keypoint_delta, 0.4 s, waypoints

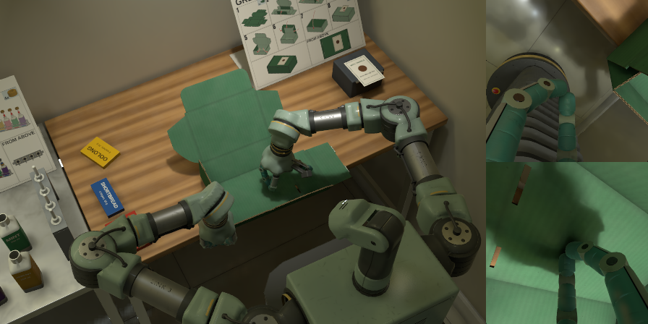R 22 1444 1002, -16 99 -6, -90 -17 -41, 73, tips 0 -117 122, 6 4 148, -7 4 148. L -120 1372 785, -3 98 17, -15 -18 97, 72, tips 0 115 124, 8 -4 147, -8 -4 146. Base. Camera 2262, -3 80 60, 100 4 0

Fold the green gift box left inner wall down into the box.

R501511500505501501497500497t500500500i499505501m501502500 L539499523496499503504501495t500502498i500500500m501500501 B500500500
